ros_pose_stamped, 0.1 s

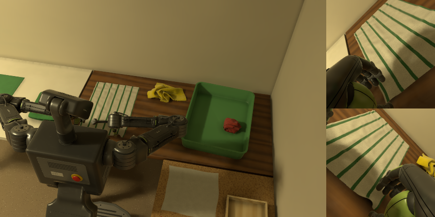R 365 -71 850, 1 2 -100, 98 20 1, 40, tips 15 19 124, 21 74 126, 4 74 125, -13 75 122, -28 77 109. L 367 128 848, 0 0 -100, -100 9 0, 40, tips 15 -19 125, 21 -74 125, 4 -75 125, -13 -75 122, -27 -77 109. Base. Camera -742 -498 2248, 68 11 -72, 18 -98 2
right_pose: {position: {x: 0.3646, y: -0.0713, z: 0.8498}, orientation: {x: -0.633, y: -0.774, z: -0.009, w: 0.001}}
right_gripper: {position: 0.0402}
right_thumb: {thumb_x: 0.0152, thumb_y: 0.0189, thumb_z: 0.1241}
right_index: {index_x: 0.0212, index_y: 0.0741, index_z: 0.1256}
right_middle: {middle_x: 0.0038, middle_y: 0.0741, middle_z: 0.1251}
right_ring: {ring_x: -0.0128, ring_y: 0.0746, ring_z: 0.1218}
right_little: {little_x: -0.0277, little_y: 0.0767, little_z: 0.1093}
left_pose: {position: {x: 0.3674, y: 0.1279, z: 0.8482}, orientation: {x: -0.673, y: 0.739, z: 0.003, w: 0.000}}
left_gripper: {position: 0.0400}
left_thumb: {thumb_x: 0.0152, thumb_y: -0.0191, thumb_z: 0.1246}
left_index: {index_x: 0.0214, index_y: -0.0738, index_z: 0.1252}
left_middle: {middle_x: 0.0042, middle_y: -0.0745, middle_z: 0.1251}
left_ring: {ring_x: -0.0126, ring_y: -0.0752, ring_z: 0.1217}
left_little: {little_x: -0.0274, little_y: -0.0766, little_z: 0.1091}
base: {forward: 0.0000, left: 0.0000, turn_left: 0.000}

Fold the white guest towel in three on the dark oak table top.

right_pose: {position: {x: 0.3822, y: -0.0790, z: 0.8309}, orientation: {x: -0.646, y: -0.763, z: -0.009, w: 0.001}}
right_gripper: {position: 0.0163}
right_thumb: {thumb_x: 0.0152, thumb_y: 0.0309, thumb_z: 0.1241}
right_index: {index_x: 0.0212, index_y: 0.0611, index_z: 0.1256}
right_middle: {middle_x: 0.0038, middle_y: 0.0622, middle_z: 0.1251}
right_ring: {ring_x: -0.0128, ring_y: 0.0626, ring_z: 0.1218}
right_little: {little_x: -0.0277, little_y: 0.0647, little_z: 0.1093}
left_pose: {position: {x: 0.3675, y: 0.1278, z: 0.8482}, orientation: {x: -0.673, y: 0.740, z: 0.003, w: 0.000}}
left_gripper: {position: 0.0399}
left_thumb: {thumb_x: 0.0149, thumb_y: -0.0189, thumb_z: 0.1246}
left_ring: {ring_x: -0.0126, ring_y: -0.0747, ring_z: 0.1217}
